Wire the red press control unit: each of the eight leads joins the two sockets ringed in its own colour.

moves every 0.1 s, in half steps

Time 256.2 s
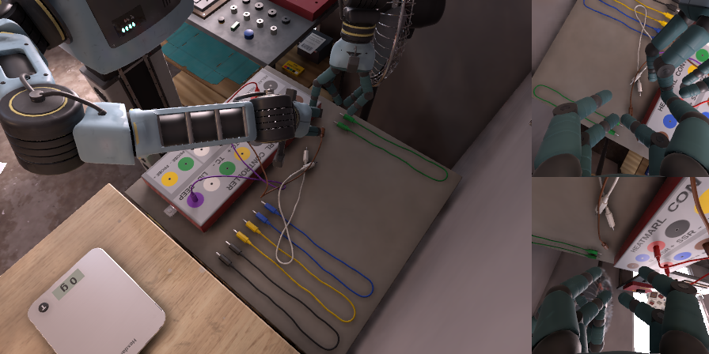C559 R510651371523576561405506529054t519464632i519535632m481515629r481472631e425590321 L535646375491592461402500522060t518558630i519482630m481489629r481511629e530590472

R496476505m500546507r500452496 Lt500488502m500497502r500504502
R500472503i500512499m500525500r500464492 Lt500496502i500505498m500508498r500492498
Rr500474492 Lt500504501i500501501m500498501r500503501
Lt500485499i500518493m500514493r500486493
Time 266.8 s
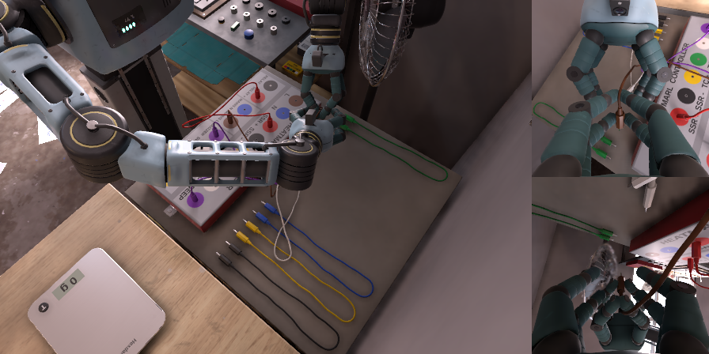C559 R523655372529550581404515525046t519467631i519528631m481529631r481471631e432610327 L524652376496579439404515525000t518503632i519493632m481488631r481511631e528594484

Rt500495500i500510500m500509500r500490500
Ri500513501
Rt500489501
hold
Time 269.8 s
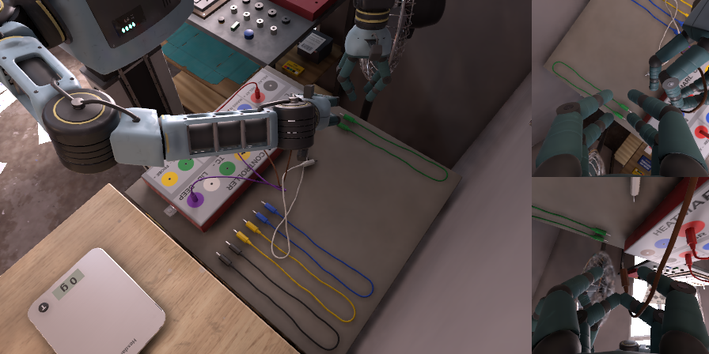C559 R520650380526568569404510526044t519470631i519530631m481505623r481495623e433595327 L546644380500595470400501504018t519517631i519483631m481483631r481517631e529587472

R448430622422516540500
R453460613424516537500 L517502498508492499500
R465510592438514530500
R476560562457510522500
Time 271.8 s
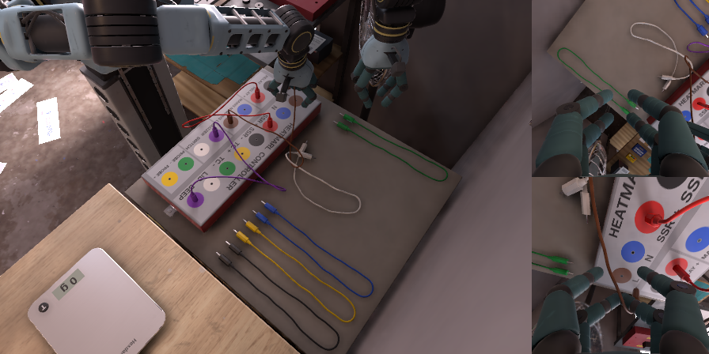C559 R511666401507598519406500534044t519470631i519530631m481505623r481495623e448580353 L552646379501598479400500497018t519517631i519483631m481483631r481517631e529586464

R493518464490502502500e501522486
R492524463490502502500e501524486
R493528464489500504500e503528490
R495528471489500504500e504528495
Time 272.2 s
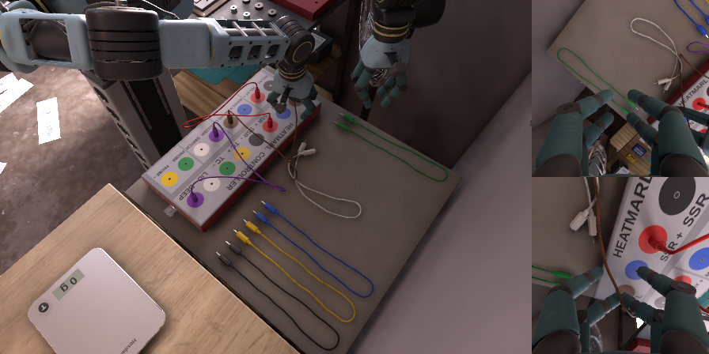C559 R510670394505599513406501534044t519470631i519530631m481505623r481495623e447583351 L552646379501598479400500497018t519517631i519483631m481483631r481517631e529586464

R495524478492500504500
R497516488493500502500
hold
hold
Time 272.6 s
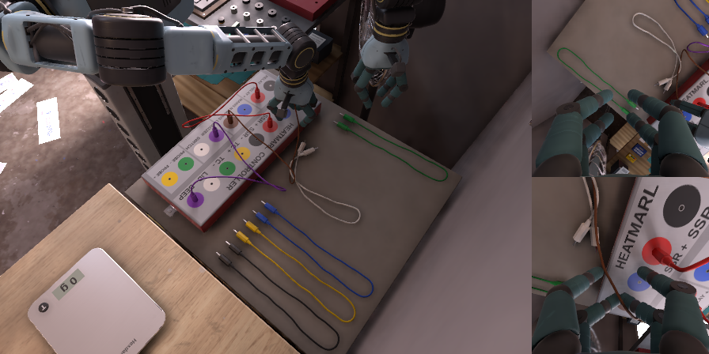C559 R510673391504600509406500534044t519470631i519530631m481505623r481495623e448586351 L552646379501598479400500497018t519517631i519483631m481483631r481517631e529586464

hold
hold
Rm500493499r500508499
Rm500519506r500482506
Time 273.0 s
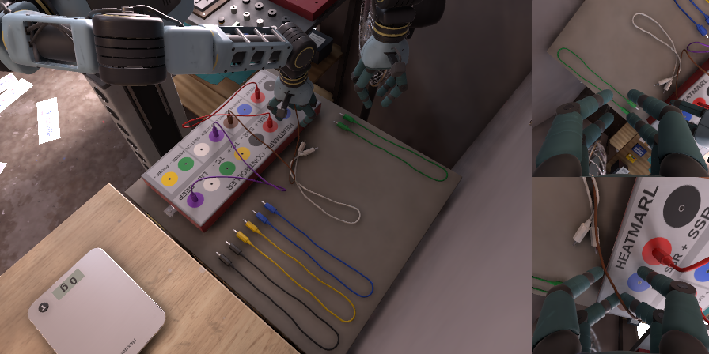C559 R510673391504600509406500534044t519470631i519530631m481506625r481494625e448586351 L552646379501598479400500497018t519517631i519483631m481483631r481517631e529586464

Rm500519506r500481506
Rm500520506r500480506
Rm500520503r500480503
Rm500521502r500479502
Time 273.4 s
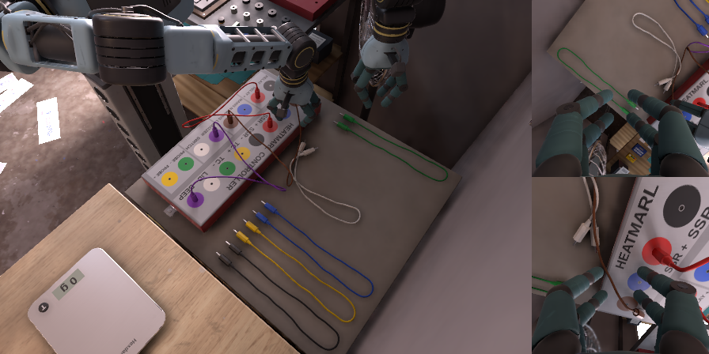C559 R510673392504600509406500534044t519470631i519530631m481530631r481470631e448586351 L552646379501598479400500497018t519517631i519483631m481483631r481517631e529586464

Rm500521500r500479500
Rm500518500r500482500
Rm500514500r500486500
Rm500511500r500490500
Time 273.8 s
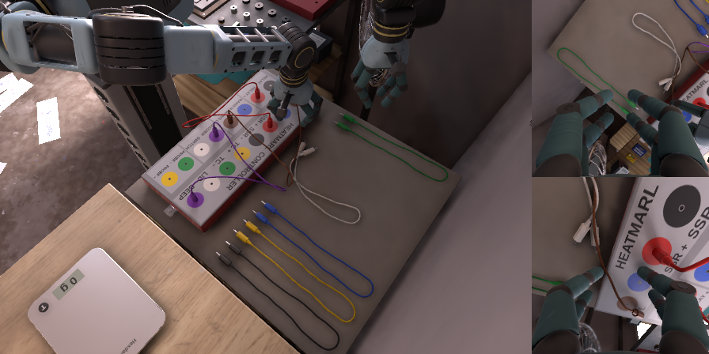C559 R510673392504600509406500534044t519470631i519530631m481549632r481451631e448586351 L552646379501598479400500497018t519517631i519483631m481483631r481517631e529586464

Rm500509500r500491500
hold
hold
hold
R500496497t500479500i500521500m500494500r500506500
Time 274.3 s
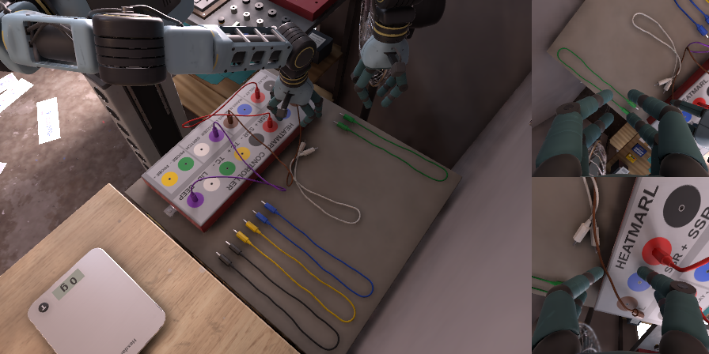C559 R510673392504600509406500534044t519470631i519530631m481557632r481443632e448586351 L552646379501598479400500497018t519517631i519483631m481483631r481517631e529586464

R505492497
R508480496
R508464496
R505442497
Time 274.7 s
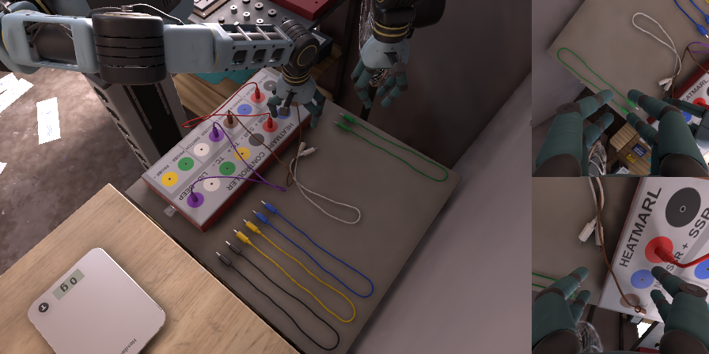C559 R512671391504600509406500534083t519450631i519549631m481552632r481448631e448585351 L552646379501598479400500497018t519517631i519483631m481483631r481517631e529586464

R500426497 L492498504
R487416494504500498500 L471504517500492500500
R470414486508500496500 L443510536500484500500
R433428465516498493500 L408516560500474500500
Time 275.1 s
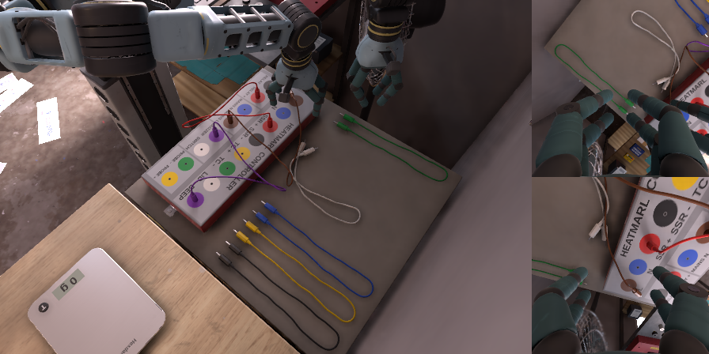C559 R511658390505599511406501534085t519449631i519551631m481551632r481449631e445578348 L549647381501598479400500493018t519517631i519483631m481483631r481517631e529586467

R401446444526494487500 L385520577500466500500
R386462419541492481500 L370526586500462500500
R398470400554490474500 L367528586502462501500e487504574
R455476387567488471500 L375536582502464501500
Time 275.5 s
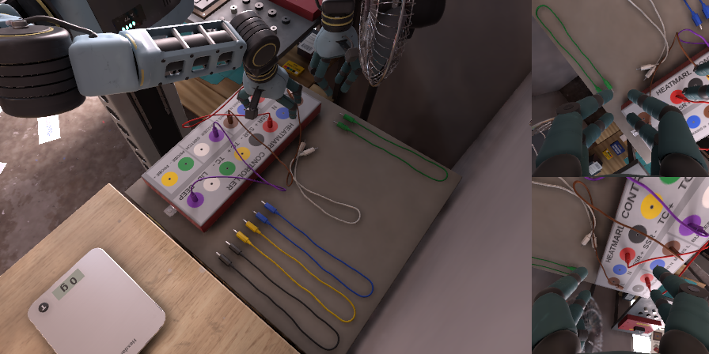C559 R496650379514594530405504531085t519449631i519551631m481551632r481449631e425574325 L529651394507598479404501473018t519517631i519483631m481483631r481517631e528586482

R518482378573486466500 L388544577502468501500
R575490378574486465500 L412562562502474501500
R604496383572488465500 L437576547502480504500
R604498402562490468500 L463580527
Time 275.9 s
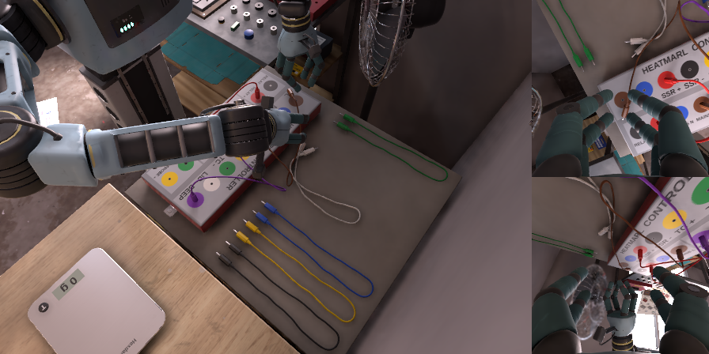C559 R501646363524574562404509526085t519449631i519551631m481551632r481449631e415596314 L515658404510598480409501459018t519517631i519483631m481483631r481517631e526590488

R587498424550494473500 L482570513
R552498454532496482500 L491546505
R525500479
hold
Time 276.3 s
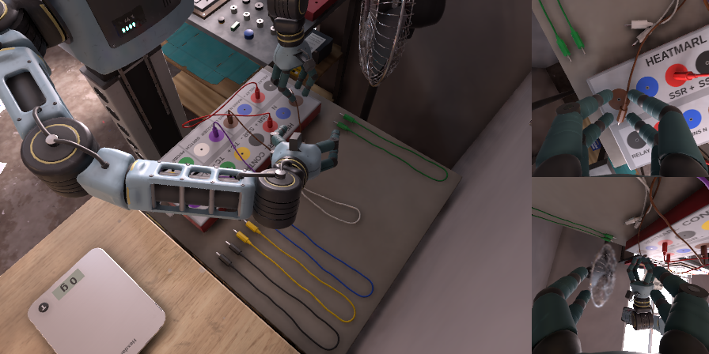C559 R515645351529551581404515525085t519449631i519551631m481551632r481449631e424606320 L512669406509598481410500456018t519517631i519483631m481483631r481517631e527593487

hold
R497500500501502498500
hold
hold
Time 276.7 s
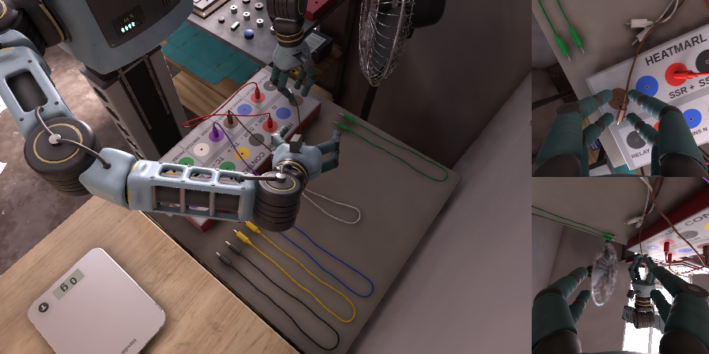C559 R515645351530550581405515526085t519449631i519551631m481551632r481449631e424607320 L511669406509598481410500456018t519517631i519483631m481483631r481517631e527593487

hold
L494498501487510494500
L490498500475522490500
L489500501467530487500
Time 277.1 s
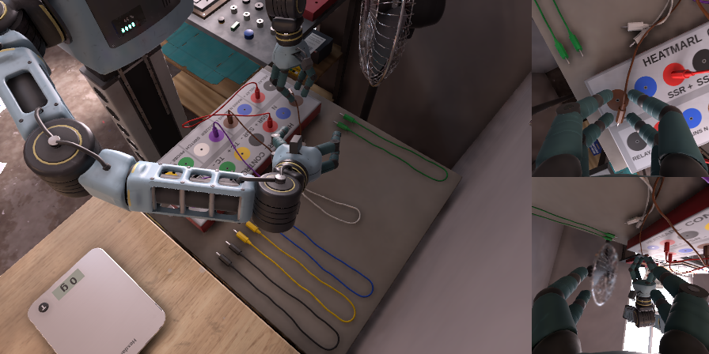C559 R515645350530550581405515526085t519449631i519551631m481551632r481449631e424607320 L511669406510596475408499460018t519517631i519483631m481483631r481517631e526594490

L489502504466532488500
L492504504472526490500
L495506503479518494500
L496504502488510496500
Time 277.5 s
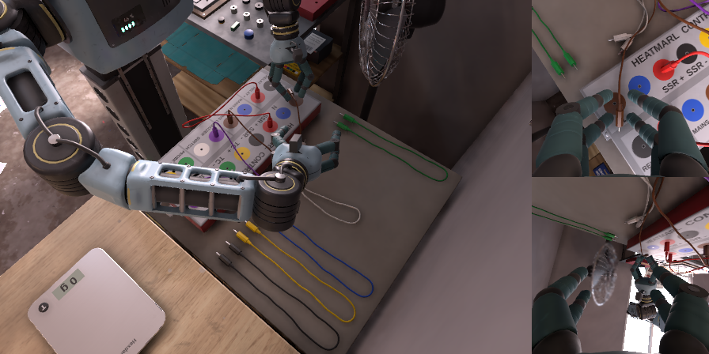C559 R515645351530550581405515526085t519449631i519551631m481551632r481449631e424607320 L510670406510590458403500475018t519517631i519483631m481483631r481517631e522597500

hold
hold
hold
L499504502t500495500i500505500m500505500r500495500
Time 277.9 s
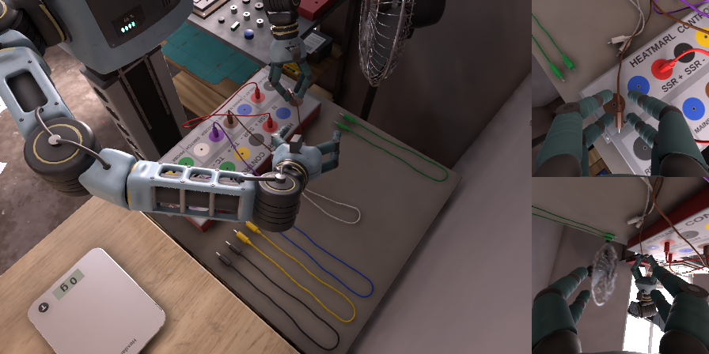C559 R515645351530550581405515526085t519449631i519551631m481551632r481449631e424607320 L510670406510589456403500477018t519517631i519483631m481483631r481516631e521598502

L499506502
Lt500495500i500505500m500505500r500495500
Lt500495500i500505500m500505500r500494500
Lt500495500i500505500m500500499r500499500
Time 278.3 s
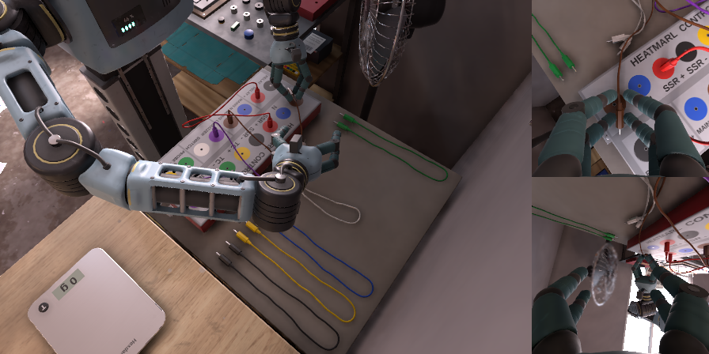C559 R515645351530550581405515526085t519449631i519551631m481551632r481449631e424607320 L510671406510589456403500477005t519510631i519489631m481487632r481512632e521598502

Lt500495500i500505500m500500499
Lt500495500i500505500r500500499
Lt500499500i500501500m500501500r500497499
Lt500497498i500505497m500506498r500492497
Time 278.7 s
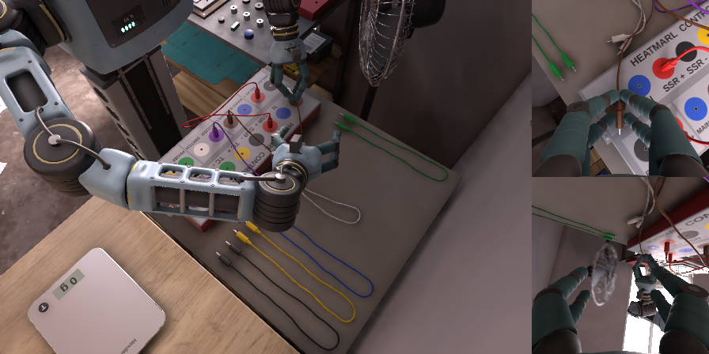C559 R515645351530550581405515526085t519449631i519551631m481551632r481449631e424607320 L510671406510589456403500477000t519506632i519492632m481486631r481512632e521598502

Lt500494496i500510494m500512495r500486494
Lt500490495i500515492m500517493r500482492
Lt500497499i500505498m500507498r500492497
L497492500t500499499i500502499m500505498r500495498
